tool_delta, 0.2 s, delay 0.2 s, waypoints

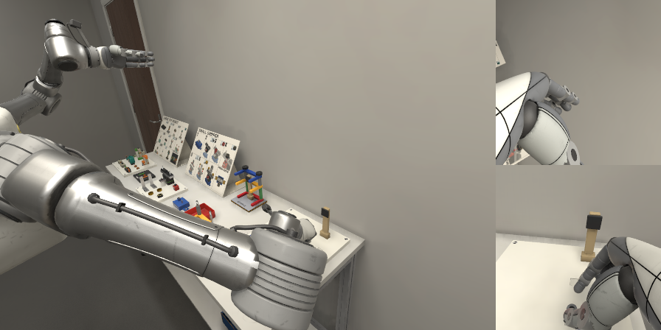R 99 601 677, -22 87 43, 90 1 44, 13, tips 15 30 135, 16 72 136, 6 47 80, -11 43 71. L -353 -10 952, 99 11 11, 12 -12 -99, 104, tips 9 10 133, 25 -112 135, 6 -113 135, -11 -113 131. Base. Camera 684, -4 42 91, 100 9 0

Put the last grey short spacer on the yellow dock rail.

R499499504500500500501t500500500i500500500m501500500r500500500 L500500500500500500500 B500500500
